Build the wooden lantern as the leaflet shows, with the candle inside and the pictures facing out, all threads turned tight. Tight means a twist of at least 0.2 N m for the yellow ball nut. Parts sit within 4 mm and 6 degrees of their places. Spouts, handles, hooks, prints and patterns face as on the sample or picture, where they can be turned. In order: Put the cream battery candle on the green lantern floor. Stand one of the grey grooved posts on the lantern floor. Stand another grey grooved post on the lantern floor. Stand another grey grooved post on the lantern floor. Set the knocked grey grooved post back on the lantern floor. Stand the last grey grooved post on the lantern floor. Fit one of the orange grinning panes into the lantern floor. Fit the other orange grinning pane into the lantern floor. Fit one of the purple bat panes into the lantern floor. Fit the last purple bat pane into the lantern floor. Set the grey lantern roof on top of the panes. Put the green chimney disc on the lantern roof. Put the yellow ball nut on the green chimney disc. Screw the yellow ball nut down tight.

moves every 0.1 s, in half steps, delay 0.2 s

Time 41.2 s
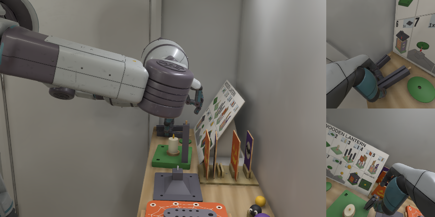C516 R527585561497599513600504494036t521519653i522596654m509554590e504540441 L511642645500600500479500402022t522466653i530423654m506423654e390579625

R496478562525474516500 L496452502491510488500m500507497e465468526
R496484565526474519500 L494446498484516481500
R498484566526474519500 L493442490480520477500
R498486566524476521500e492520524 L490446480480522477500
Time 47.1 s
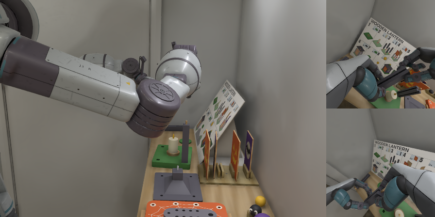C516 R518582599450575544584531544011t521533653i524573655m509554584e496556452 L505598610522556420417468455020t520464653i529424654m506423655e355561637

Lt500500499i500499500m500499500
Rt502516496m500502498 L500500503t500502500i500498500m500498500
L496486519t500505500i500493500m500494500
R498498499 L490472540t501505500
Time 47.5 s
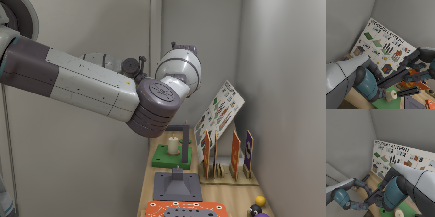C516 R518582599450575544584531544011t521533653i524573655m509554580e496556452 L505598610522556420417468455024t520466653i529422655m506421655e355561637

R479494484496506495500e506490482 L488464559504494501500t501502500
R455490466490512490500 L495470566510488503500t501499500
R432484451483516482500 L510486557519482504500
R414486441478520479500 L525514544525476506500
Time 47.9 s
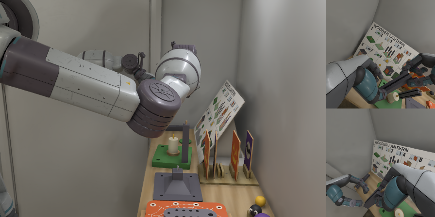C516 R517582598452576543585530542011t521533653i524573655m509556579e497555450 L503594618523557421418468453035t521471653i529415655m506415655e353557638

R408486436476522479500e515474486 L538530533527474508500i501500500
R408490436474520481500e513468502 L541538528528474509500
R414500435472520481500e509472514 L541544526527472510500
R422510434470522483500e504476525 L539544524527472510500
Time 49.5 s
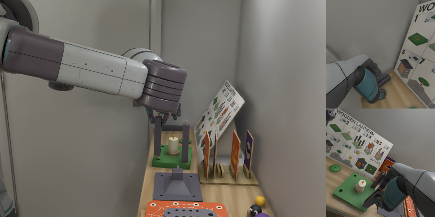C516 R500598562501600501599500488011t521533653i524573655m509556579e501541453 L521623655521598498482502402034t521469653i530415655m506415655e388571631

L479530534514478521500
L488528519511484516500
Rt503516496 L496520509506490509500
L497512508m500497500
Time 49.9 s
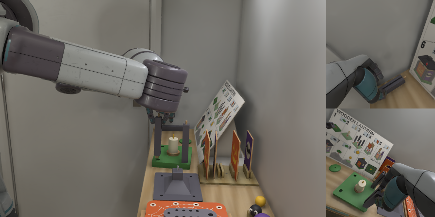C516 R500599562500600501599500488011t521533653i524573655m509556579e501541453 L515629665504599511498511401033t521469653i530415655m506416655e396574627

hold
Lm499496500
Lm499495500
L499502504497500500500m499494501
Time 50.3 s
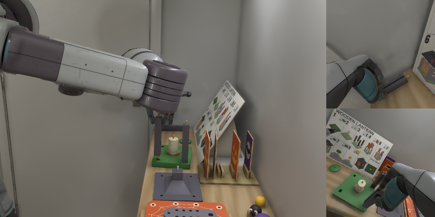C516 R500598562500600502599500488011t522533653i524573655m509556579e501541452 L515631666499599515502515401032t521469653i530415655m506418654e399575626

L499502504
Lm499494501
Lm499494501
Lm499494501
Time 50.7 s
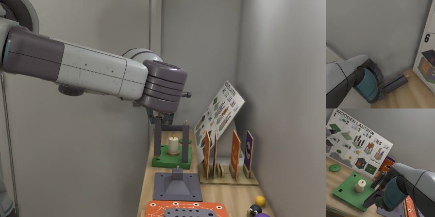C516 R500599562500600502599500488011t522533653i524573655m509556579e501541453 L515631665499599515502515401033t521469653i530415655m506417654e400575626

Lm499494501
Lm499494500
Lm499494500
R499500504
Lm499493501
hold
Lm500493501
hold
R499502502 L498504509
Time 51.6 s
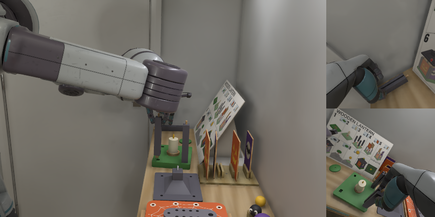C516 R500598562500600502599500488011t522533653i524573655m509556579e501541453 L515631665499599515502515401034t521469653i530415655m506415654e400575625

R500504500500500497500 L501512508
L501522508
R500506503501500498500 L500528510
L499526512
R500506503 L500524513
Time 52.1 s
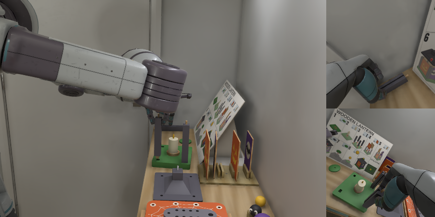C516 R500599562502600502599499488011t522533653i524573655m509556579e501542453 L515633665499599516503516401034t521469653i530415655m506414654e400576624

R502506504 L500524513
R501508506 L499526512
R501510506 L499526512
R501510506 L500528513m500495501
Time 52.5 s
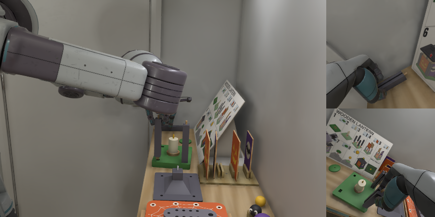C516 R500600561502600502599498488011t522533653i524573655m509556579e501542452 L515636665499599517503517401034t521469653i530415655m506414654e401577624

R500510503 L500524513
R500512503
L499512512
hold
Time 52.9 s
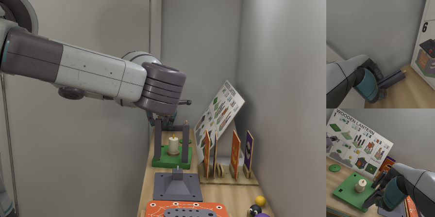C516 R500601562502600503599498488011t522533653i524573655m509556579e501543453 L515640666499599517503517402034t521469653i530415655m505415655e401579622

hold
hold
R502500504
R500490503
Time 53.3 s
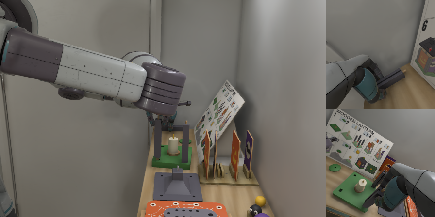C516 R500601562502600503599498488011t522533653i524573655m509556579e501543452 L515641666499599517503517401034t521469653i530415655m506415655e401579622

R500488503
R502490504 Lm501495500
hold
R499500504
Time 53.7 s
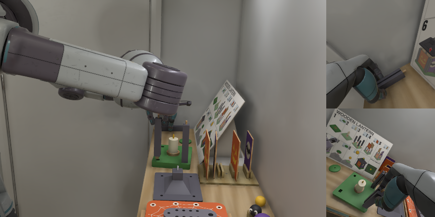C516 R500599562502600502599498488011t522533653i524573655m509556579e501542452 L515641666499599517503517401033t521469653i530415655m505415655e401579622

hold
Lm500493501
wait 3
Lm501492501
R502504504
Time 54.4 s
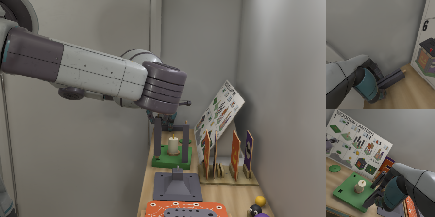C516 R500599562502600502599498488011t522533653i524573655m509556579e501542453 L515641666499599516503516401033t521469653i530415655m506416654e401579622

hold
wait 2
R502502504498498499500 Lm500492500
R502504504
R502506504501498498500e503492500
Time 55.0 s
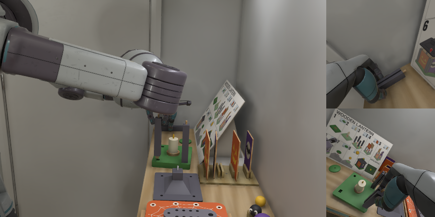C516 R500599562502600502599498489011t522533653i524573655m509556579e501542453 L515641666500599517504517401033t521469653i530415655m506416655e401579622

Re501494498
R502506504 Lm500491501
R499506504
R499510504
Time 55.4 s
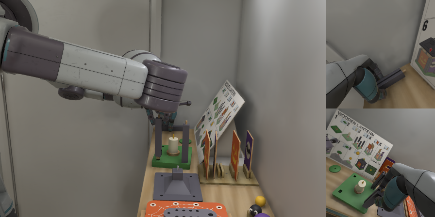C516 R501600562503600503599497490011t522533653i524573655m509556579e501541452 L515641665499599517503517401033t521469653i530415655m506416654e401579622

R499512504
R500512503 Lm501491501
R500512503
R500514503
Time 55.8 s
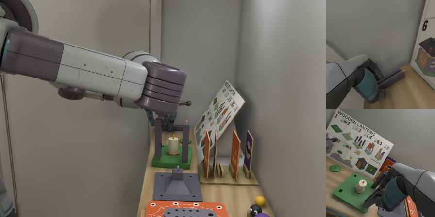C516 R500601562503600503599497490011t522533653i524573655m509556579e501542452 L515641665499599516503516401034t521469653i530415655m506415654e401579622

R502514504 Lm500491501
R502514504497500500500
hold
Lm500492501
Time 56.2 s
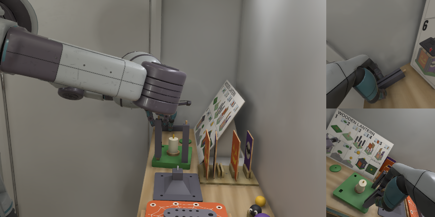C516 R501601562503600503599497490011t522533653i524573655m509556579e501542452 L515641665499599516503516401034t521469653i530415655m506414654e401579622

hold
R500516503t502518496i503481493 Lm500493501
R500520503500502500500t503522494i504478491
R502526504
R502532504497504500500t502523494 Lm500494501
R502534504497504500500
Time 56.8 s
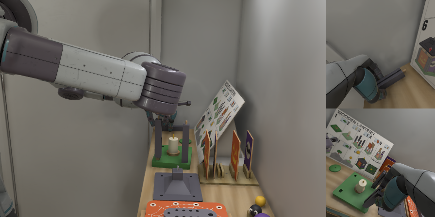C516 R500601562503600503599497489011t521533653i524572654m509556579e501543452 L515641665499599516503516401034t521469653i530415655m506414655e401579622

R502528504498504499500
R502522504500504500500 Lm500495500
R500524503
hold
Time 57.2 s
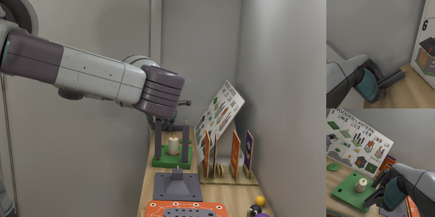C516 R501605562503600502599497486011t520533653i524572654m509556579e500545453 L515641666499599516503516401034t521469653i530415655m506414655e401579622

R502518504
hold
hold
R500508503t503518496i503484495
R500502503t501506499i501495499
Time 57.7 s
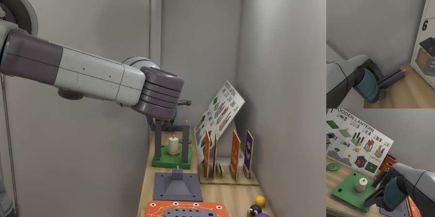C516 R501606562503600503599498485011t519533653i524571654m509556579e500546453 L515641665499599516503516401034t521469653i530415655m506415655e401579622

R502502504t500499500i499500500
R501500506i499500500 Lm500494500
R499488504i500500499e504486505
R499474504t500500499i500501499e505480504
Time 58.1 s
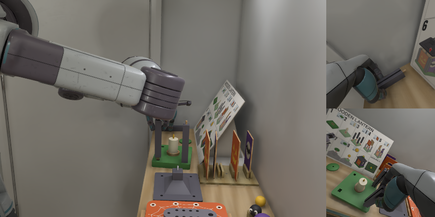C516 R501605562503600503599498486014t519531653i524573655m509556579e500546453 L515641666499599517503517401034t521469653i530415655m506415655e401579622

R499466504t500498499i500503499e505478504
R499464504t500497500i500503500
R498468506 Lm501492501
R498472506t501500501i499505501m500500502e508470503
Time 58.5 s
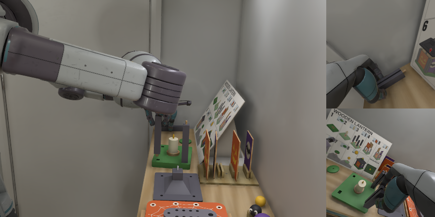C516 R500599562503600503599497485016t519529652i524575654m509556579e501542454 L515641666500599516503516401033t521469653i530415655m505416654e401579622

R499486504500500500500t502502501i499506501m500500507e508472503
Rt502504500e503486500
Rt501504500i499503500m500496507
Rm500498506 Lm500492501
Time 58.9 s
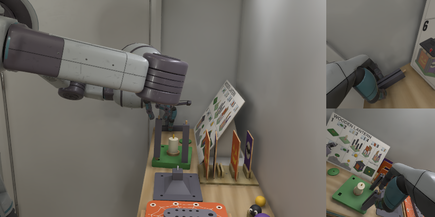C516 R500594562503600503599497485019t521530653i523582655m509556584e502537454 L515641666500599516503516401033t521469653i530415655m506416654e401579622

Rm499500506 Lm500491501
hold
Rt500503500i500497500m500501503
Rt500505500i500495500
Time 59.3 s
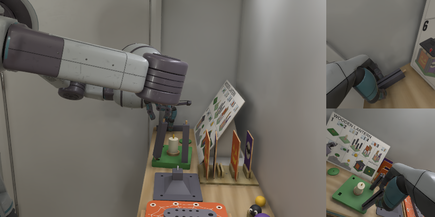C516 R500594562503600503599497485016t521532653i523583655m509554591e502537454 L515641666500599516503516401033t521469653i530415655m506415654e401579622

R499504504m500500501
Rt500504500i500495500
Rt500504500i500495500 Lm501491501
Rt500504500i501495500
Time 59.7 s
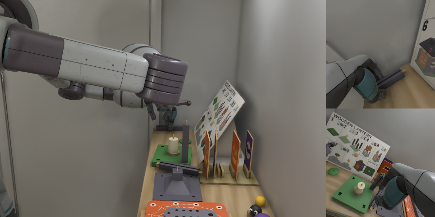C516 R500595562503600503599497485009t521537653i523578655m509554593e502537454 L515641666500599516503516401034t521469653i530415655m506415654e401579622

Rt500504500i501494500
R500504503t500504500i501495500
R502506504t500504500i500495500
R502512504t500504500i500494500
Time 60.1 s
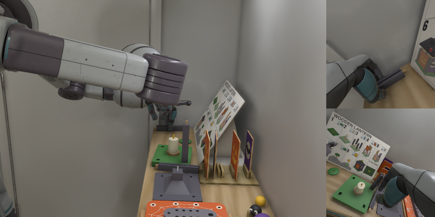C516 R500595562503600503599497485002t521541653i524572655m508554593e502537454 L515641666500599516504516401034t521469653i530415655m506415654e401579622

R502518504t500504500i501495500 Lm500491501
R500524503t500504500
R500524503t500505500
R500520503t500505500
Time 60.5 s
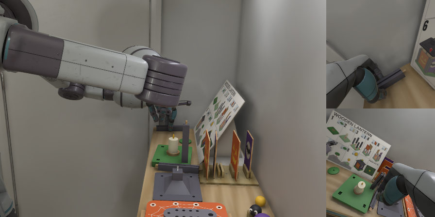C516 R500597562503600503599497485000t522546653i525566655m508554593e502538454 L515641665500599516504516401034t521469653i530415655m506415655e401579622

R500514503t500503499i500495499
Rt500504498i500494498m500500496
Rt500503499i500495499 Lm500492501
R501502506t500503499i500499500
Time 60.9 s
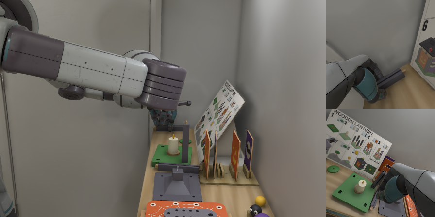C516 R500600562503600503599497486000t521548653i525564655m508554592e501541454 L515641665500599517503517401034t521469653i530415655m506414655e401579622

Rt500505499i500499500m500499500
Rt501505499i501496499m500500499
Lm501493500
Ri501497499m500500498
Rt500503499i500498499m500500499
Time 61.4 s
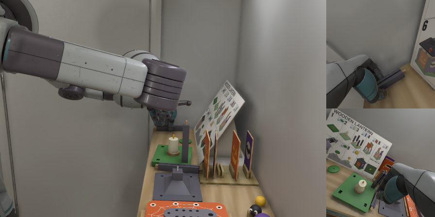C516 R500600562503600503599497485000t521549653i525565655m508554589e501541454 L515641665499599517503517401034t521469653i530415655m506414655e401579622

Rt500502499m500500501
Rt500501499i500502500m500500503
Rm500500503
Rt500504499i500502501m500500502
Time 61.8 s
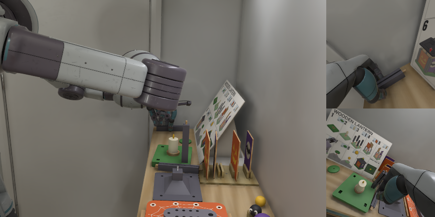C516 R500600562503600503599497485000t521547654i525563654m508554588e501541454 L515641665500599517503517401034t521469653i530415655m506415654e401579622

Ri500501500
hold
R506506499t500504499i500498499m500500499 L500506510t500499501i500503500m500499501
R521520486499504502500t500499499i499502500m500500501 L500506503t500496500i500505500m500504500e497492508
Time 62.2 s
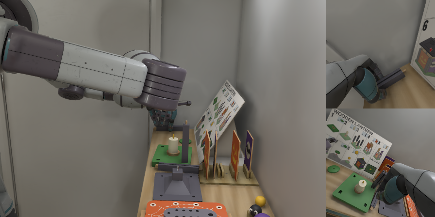C516 R500600562503600503599497485000t521548653i525565655m508554591e501541454 L515641665500599517503517401034t521469653i530415655m506415654e401579622

R536534472498506503500t500492500i499509501e506508472 L500506497i500505500m500505500
R546544462498508503500t500489500i498512500m500500502e506510462 Lt500495500i500505500m500505500
R550548457498508503500i499510500e503514460 Lt500496500i500505500m500505500
R545558456498508503500e499522464 Lt501500500i500503500m500505500
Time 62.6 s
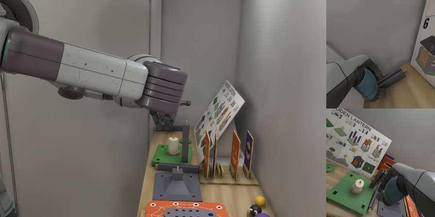C516 R506607558502600501598499482001t521542653i524573656m508554592e502542449 L514642666499599514503514401025t521465653i530420655m506420655e400578623

R535568466e496528472 Lt500498499m500501499
R523576480500504500500e492532484 Lt501488497i499507498m500502499
R512576491500502500500 Lt501479494i499512496m500504498
R502566497 Lt502476493i499515495m500507498
